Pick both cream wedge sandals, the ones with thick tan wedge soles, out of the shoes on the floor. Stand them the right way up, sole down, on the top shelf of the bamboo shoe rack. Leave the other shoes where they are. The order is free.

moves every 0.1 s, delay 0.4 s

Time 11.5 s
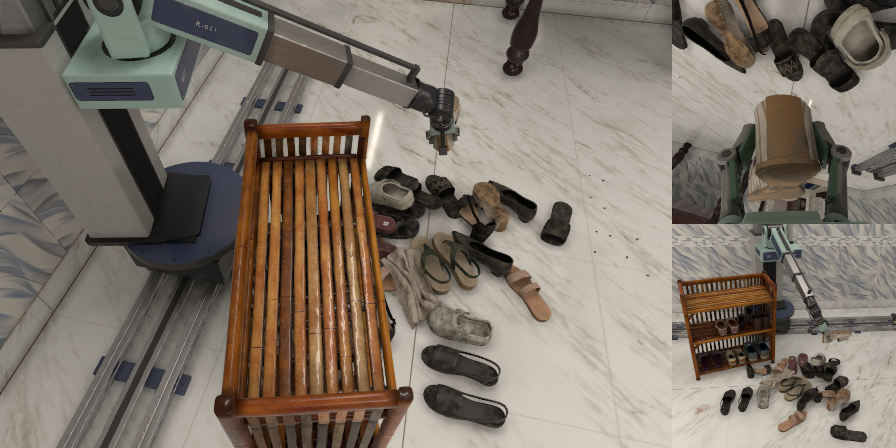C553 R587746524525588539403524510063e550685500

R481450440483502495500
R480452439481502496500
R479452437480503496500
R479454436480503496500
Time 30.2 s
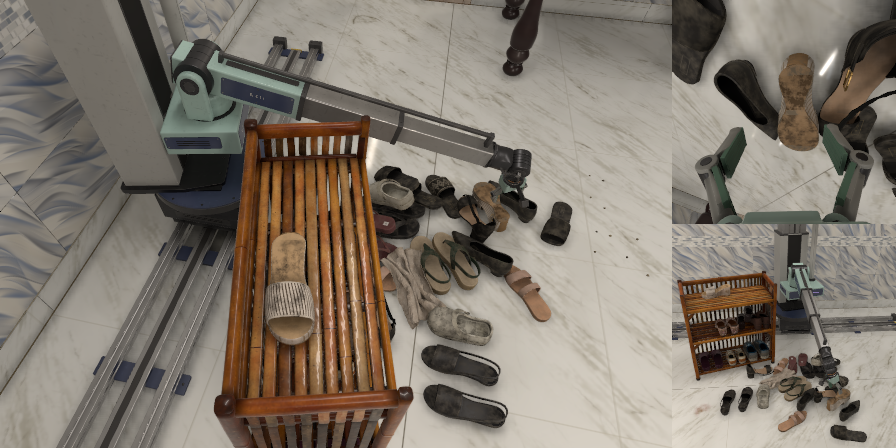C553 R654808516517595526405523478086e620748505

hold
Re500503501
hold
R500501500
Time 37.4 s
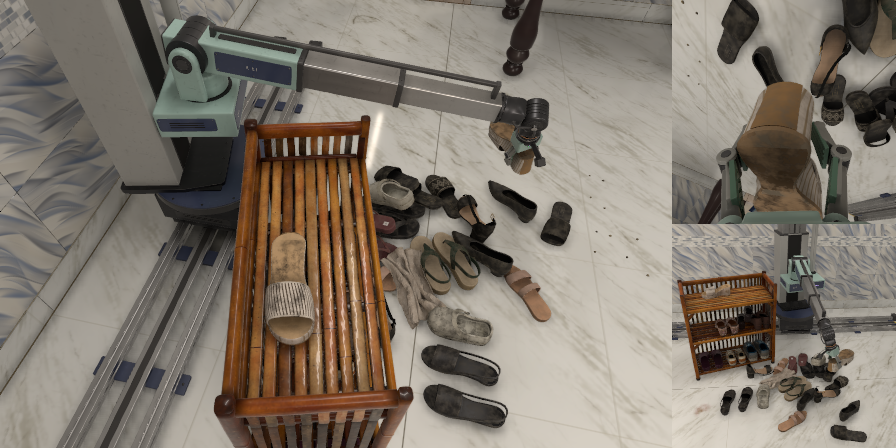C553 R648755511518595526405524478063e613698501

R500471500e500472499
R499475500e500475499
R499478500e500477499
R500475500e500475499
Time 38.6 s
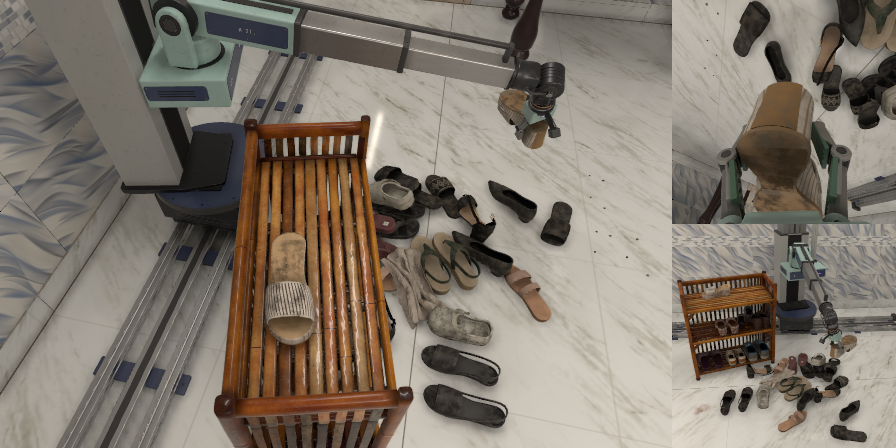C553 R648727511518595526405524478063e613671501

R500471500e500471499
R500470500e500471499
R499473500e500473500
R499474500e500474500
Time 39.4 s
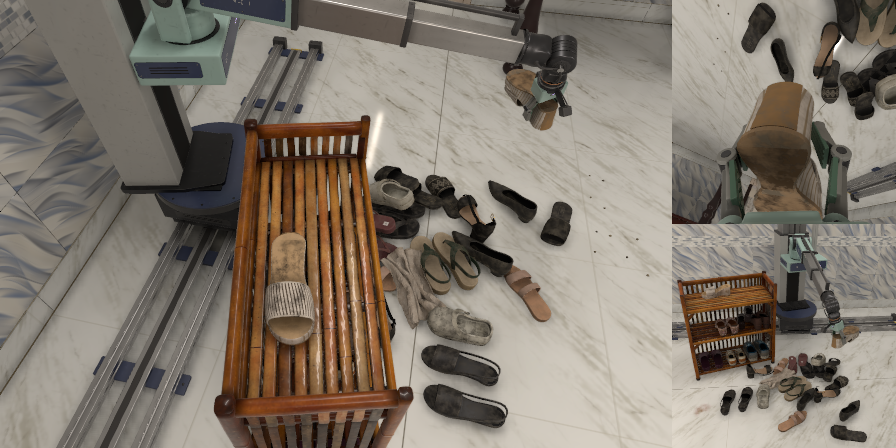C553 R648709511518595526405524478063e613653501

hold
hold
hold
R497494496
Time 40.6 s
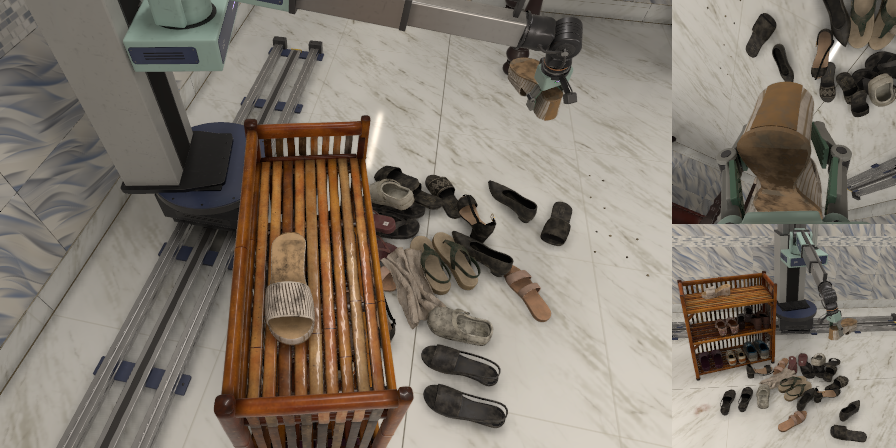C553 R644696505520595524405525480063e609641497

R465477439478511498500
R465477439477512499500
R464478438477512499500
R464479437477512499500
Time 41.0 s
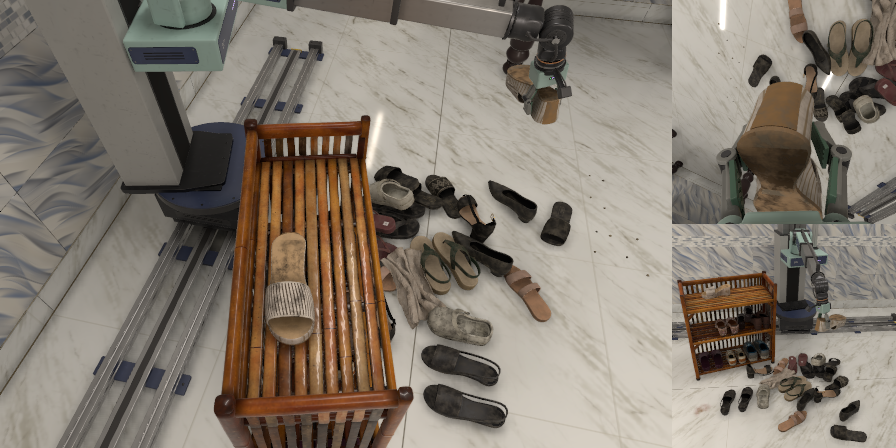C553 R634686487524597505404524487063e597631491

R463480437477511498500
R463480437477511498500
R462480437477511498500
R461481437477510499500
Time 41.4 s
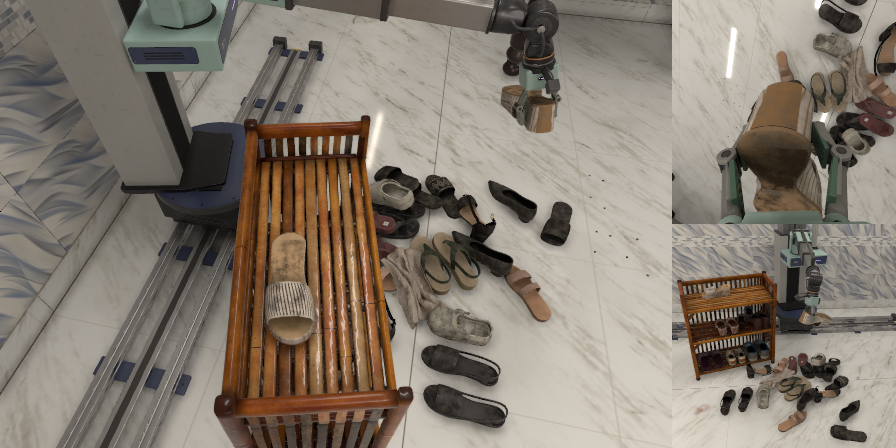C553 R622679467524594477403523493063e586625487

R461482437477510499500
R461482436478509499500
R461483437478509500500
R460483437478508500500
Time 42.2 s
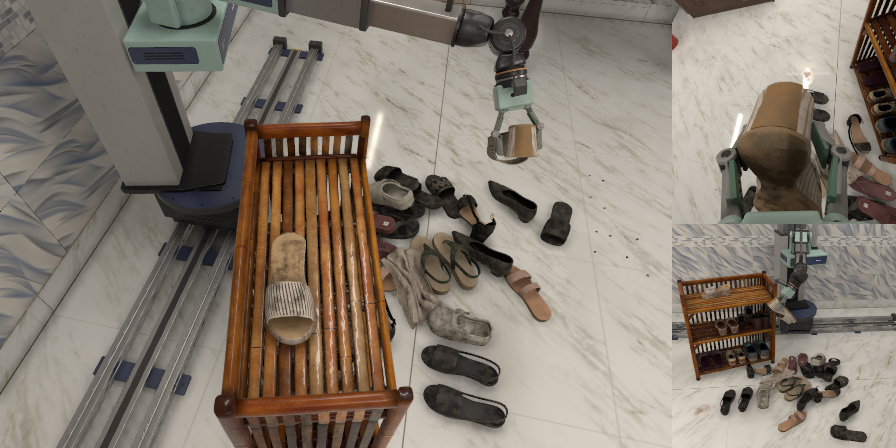C553 R596668426515570430403525503063e565626476

R459485439479505502500
R458485439479505503500
R458486440480504503500
R457487440481504504500
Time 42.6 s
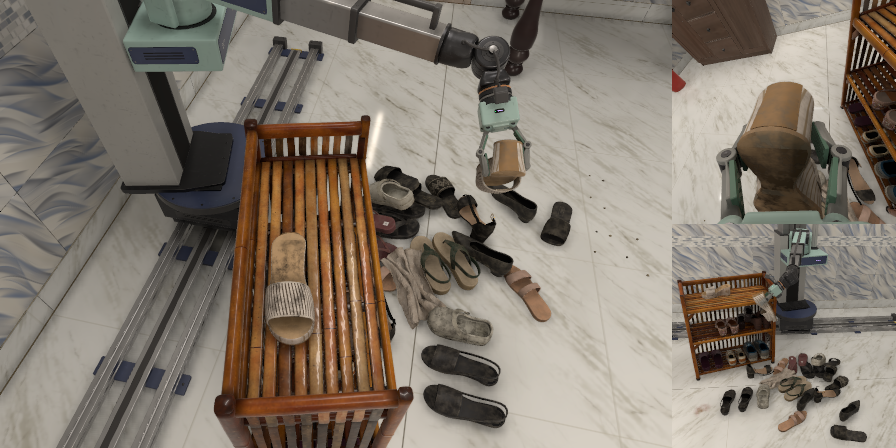C553 R583662406509550414403525505063e557631467

R457487441481504504500
R456487441481503505500
R455488442482502506500
R454489442483502506500
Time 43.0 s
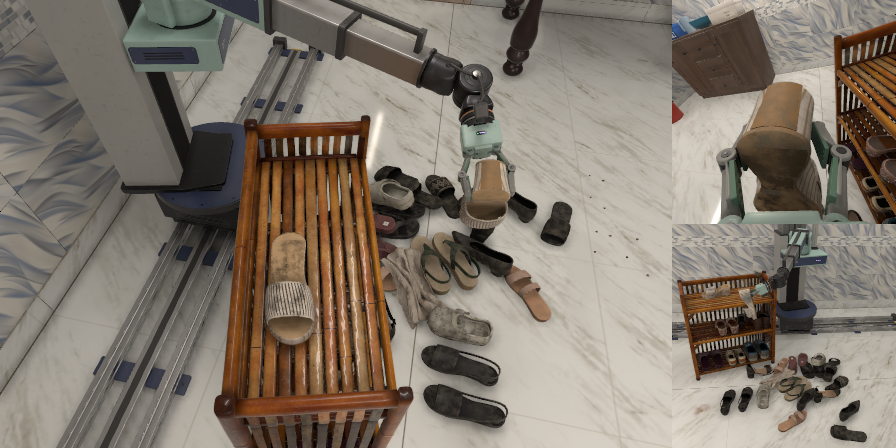C553 R569658386503529404403523504063e547637455

R454490443484501507500
R453491444484501507500
R452492445485501508500
R450493447487501508500
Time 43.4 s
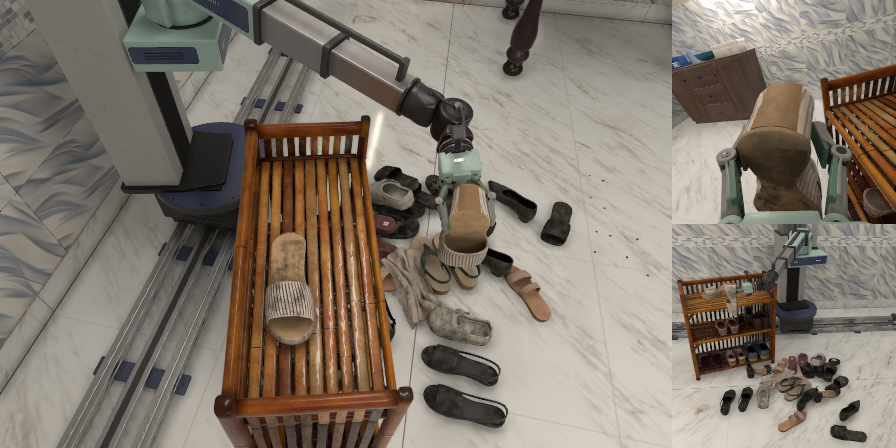C553 R554654366498509400402517503063e537644440

R448495448488502508500
R446499451491503507500
R444501455493504506500
R445503462496505505500
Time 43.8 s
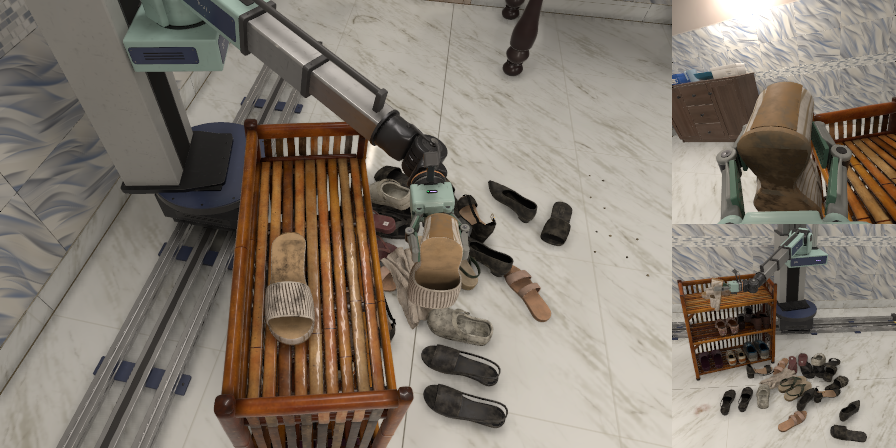C553 R539651348497491400400510502063e525651424

R449505469498505503500
R460505478499504502500
R472504485500503501500
R484502492
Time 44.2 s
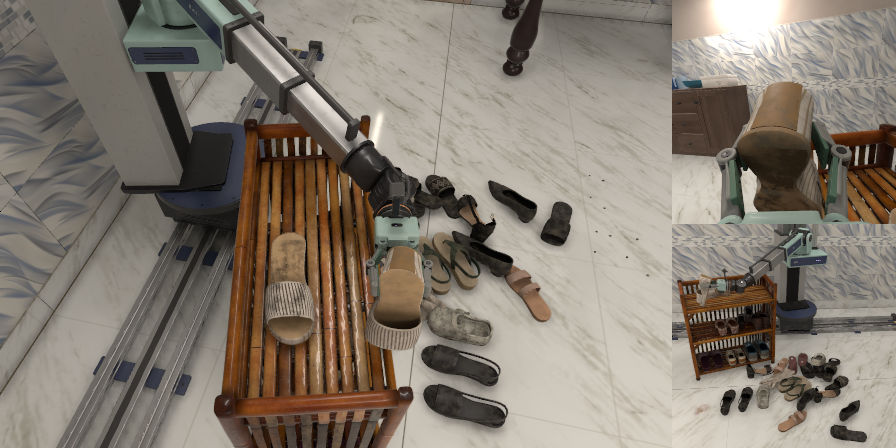C553 R521651332495481402400502505063e510656409

hold
hold
hold
hold
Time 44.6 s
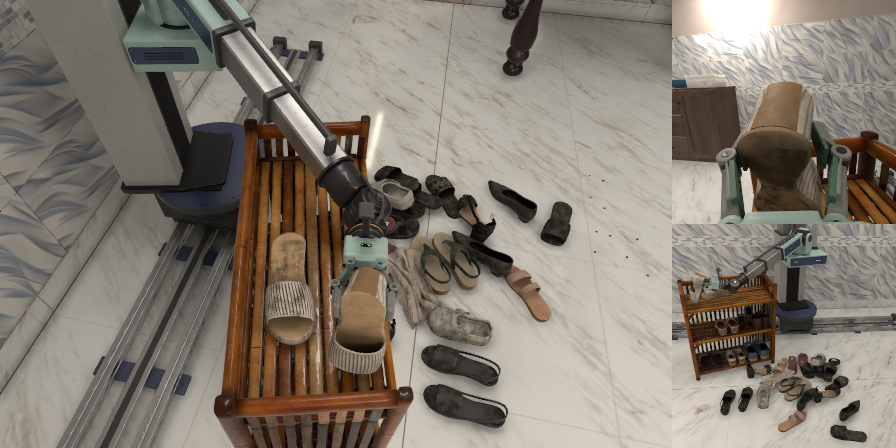C553 R508652325491480402400499509063e500658401

R501501504499500499500
R501503509
R502506517
R502508525
R503510531
R503511535
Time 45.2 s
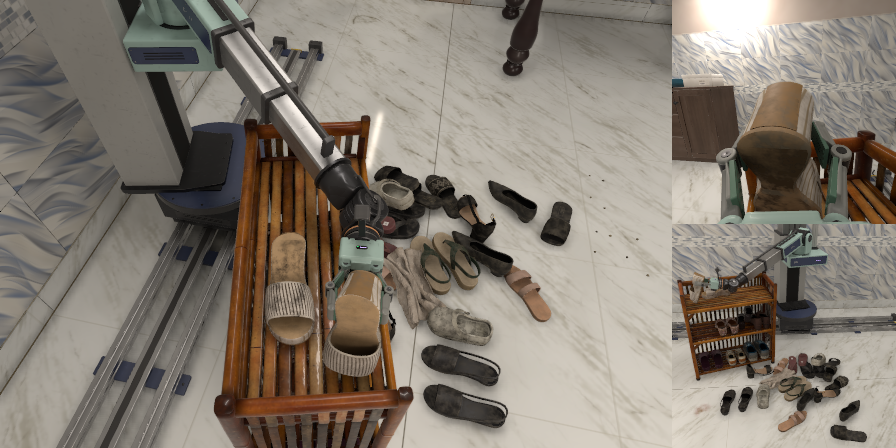C553 R507653325491480403400500510063e498658400

R504512536
R503514535503500499500
R504516532510500499500
R504516529516500498500
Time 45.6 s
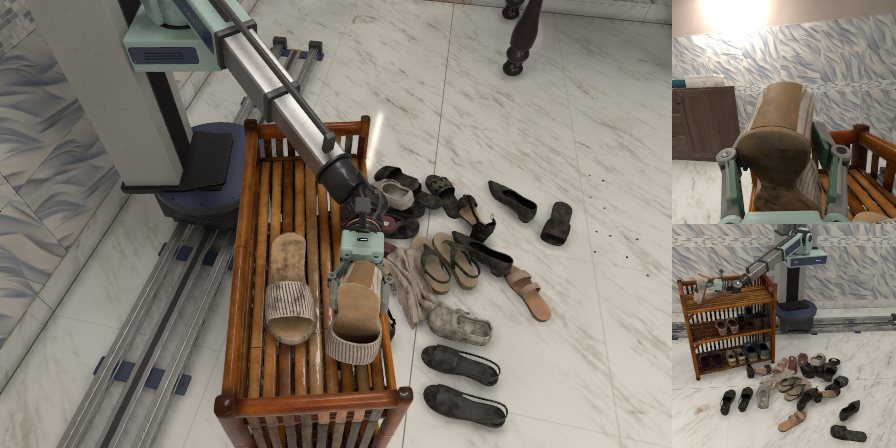C553 R508655332491479403400500509063e499661407

R503515526521500497500
R503514524523500496500
R502510525524499497500
R501510526524498498500
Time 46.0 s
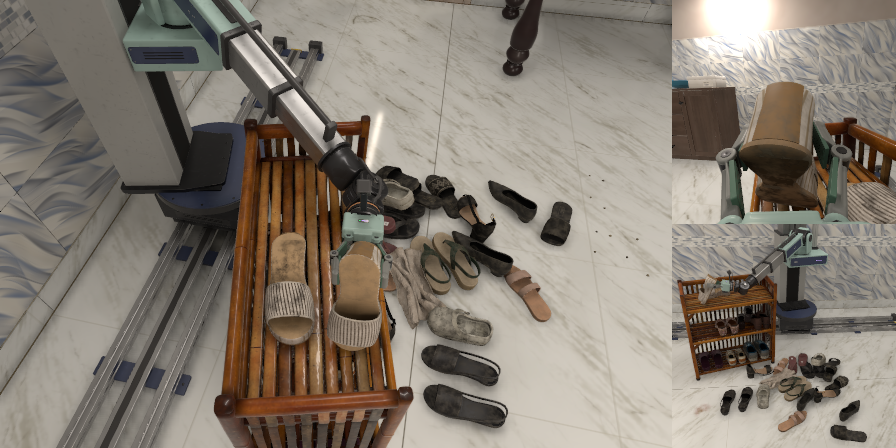C553 R509657344490479403401499510063e499663418

R500510526524496498500
R499512527524495498500
R497515528524495498500
R496519528524495499500
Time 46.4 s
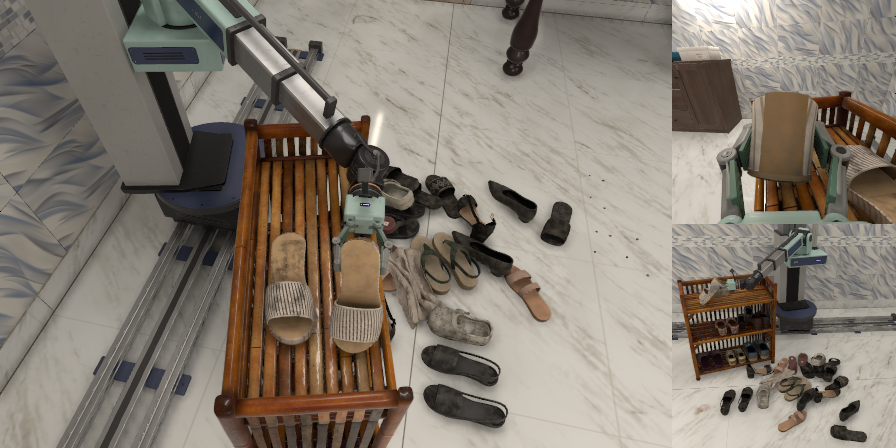C553 R510662352490502401401500511062e500655427

R494523529523494499500
R493527528522493500500
R491532527519493500500
R491534523515494500500
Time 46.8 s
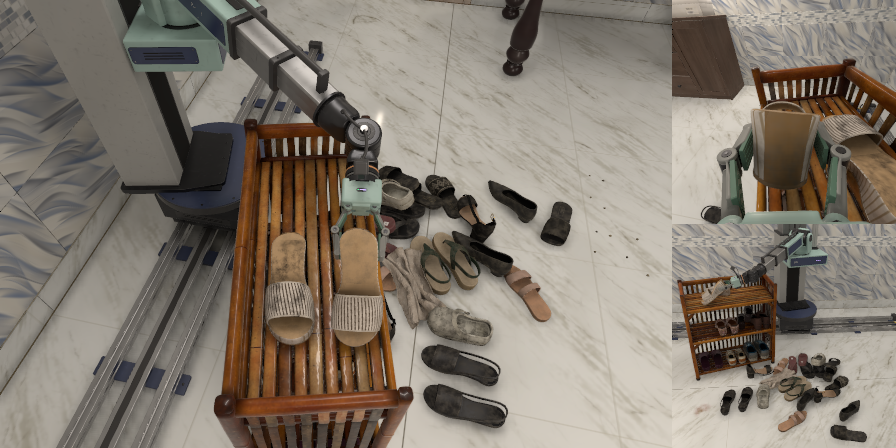C553 R509666360494529404400500506062e496645433

R492532518511495500500
R494526512
R497518508
R498512505
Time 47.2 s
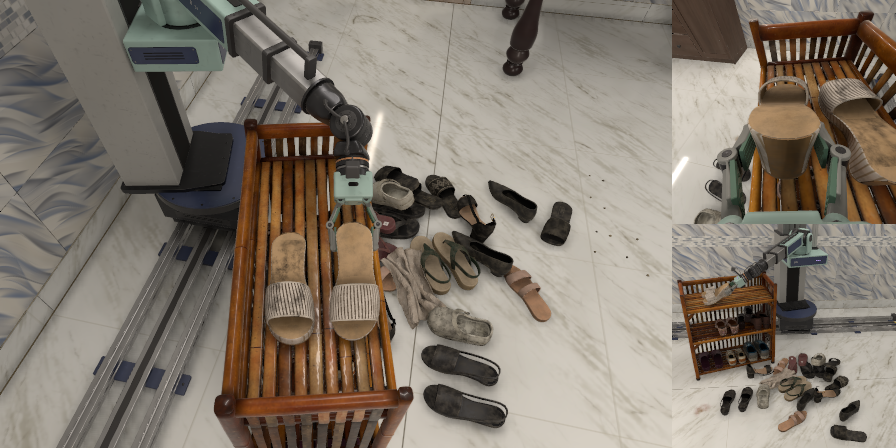C553 R507674370501551414400500499062e490641437

R499507503501500501500
hold
hold
hold
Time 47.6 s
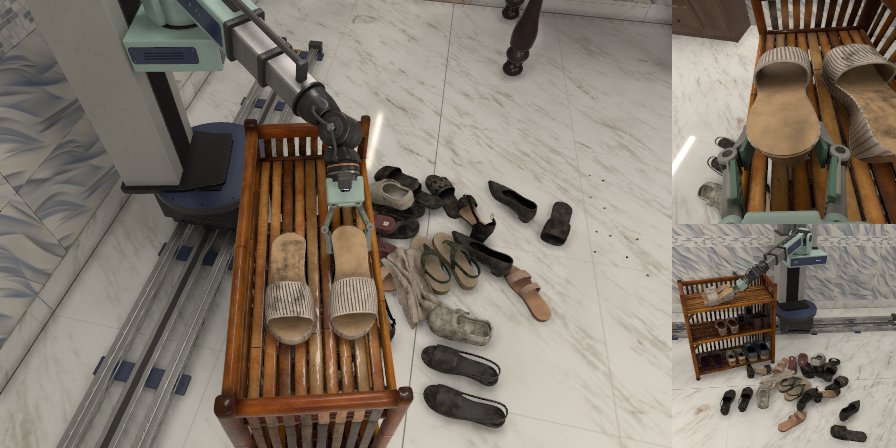C553 R505683374506558419400501494062e486645440

R500502500
R500504500501501501523
hold
hold
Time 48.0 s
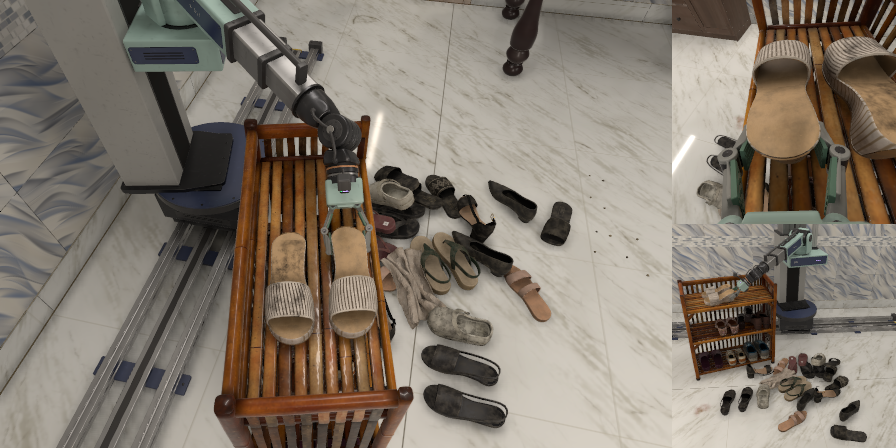C553 R505685375506558419400501493061e486647440

hold
R500500500500500500500
R499497502
R499492505
R499483510
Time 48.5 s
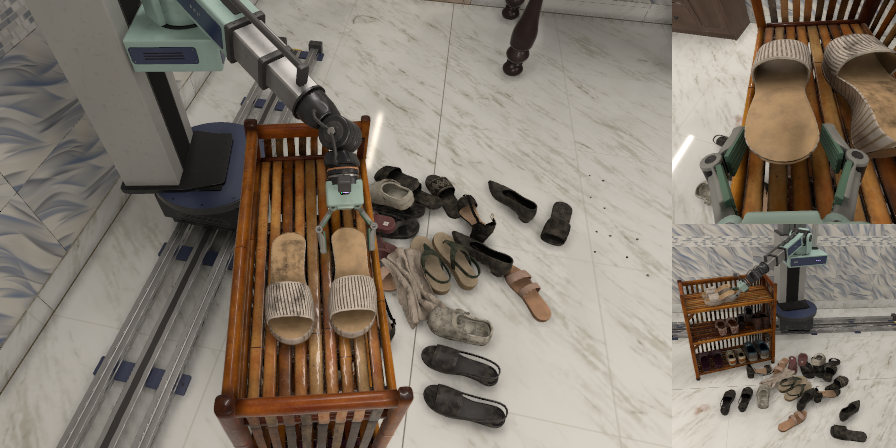C553 R505686375505558419400500494084e486647440

R499473514
R499460517
R499449518
R499440519
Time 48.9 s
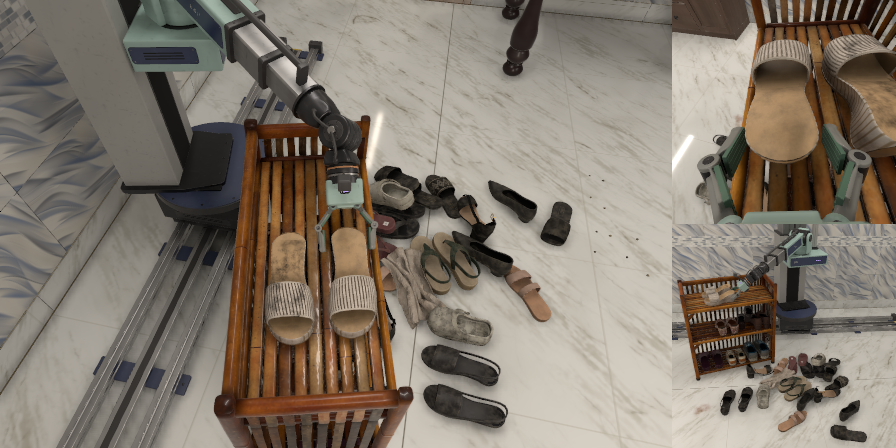C553 R505685376505558419400500494084e486647441

R499436519
R499435518
R499438516
R499449513
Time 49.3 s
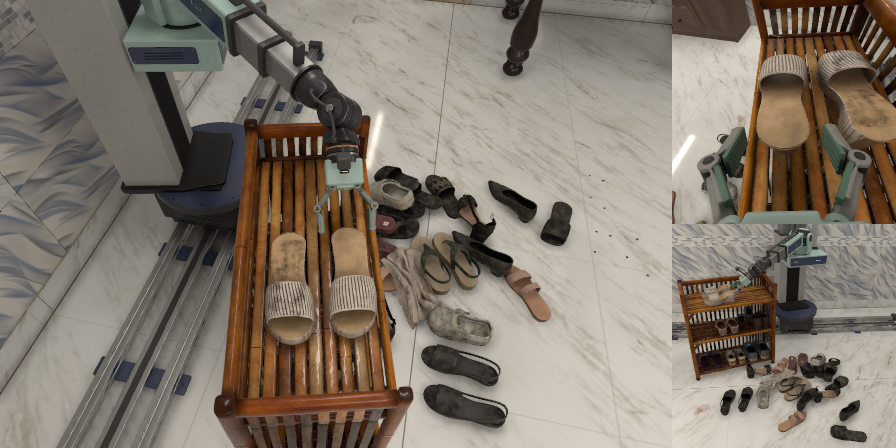C553 R505674381505558419400500494084e486637445

R500464509
R500479505
hold
R500497501
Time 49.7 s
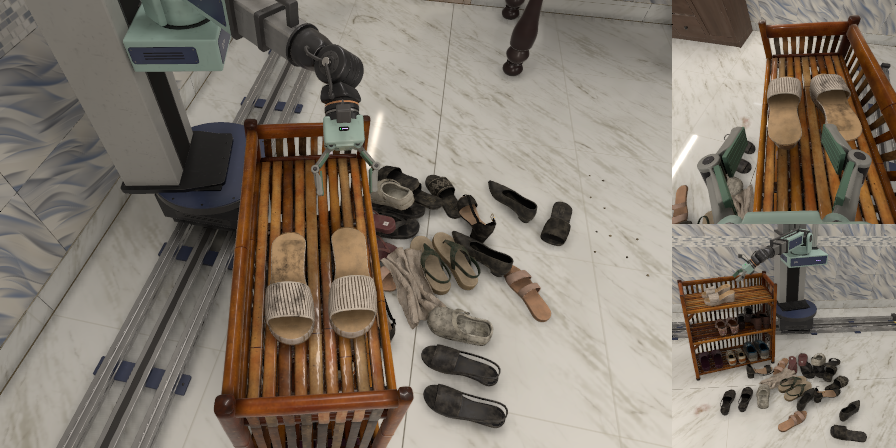C553 R504653387505558419400500494084e485619451

hold
hold
hold
hold
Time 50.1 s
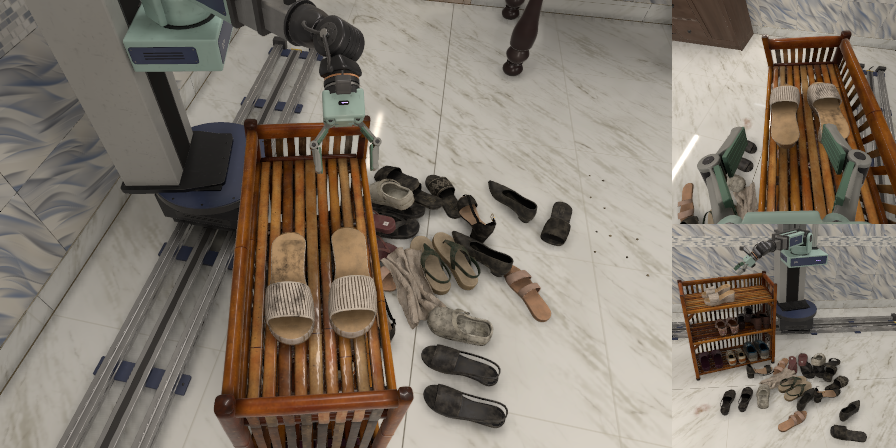C553 R504643389505558419400500494084e484612453

hold
hold
hold
hold
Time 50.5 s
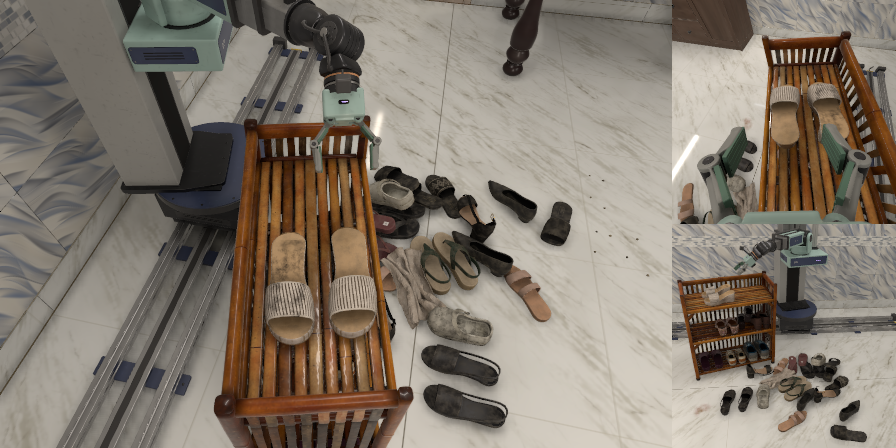C553 R504643389505558419400500494084e484612453

hold
hold
hold
hold
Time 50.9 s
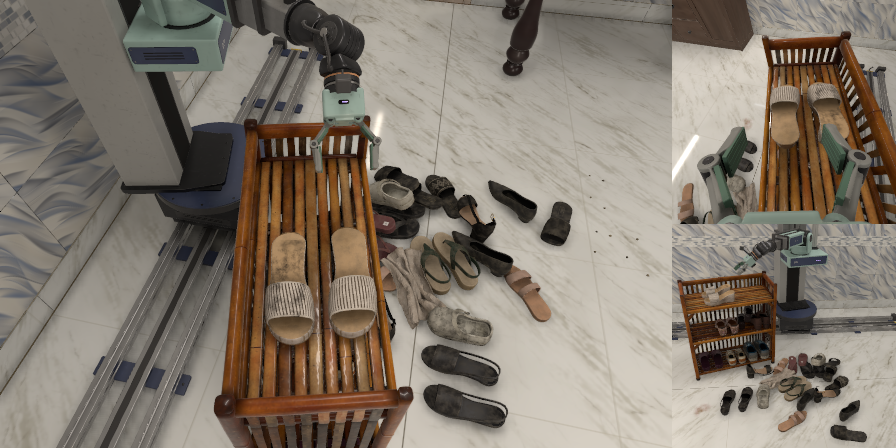C553 R504643389505558419400500494084e484612454

done
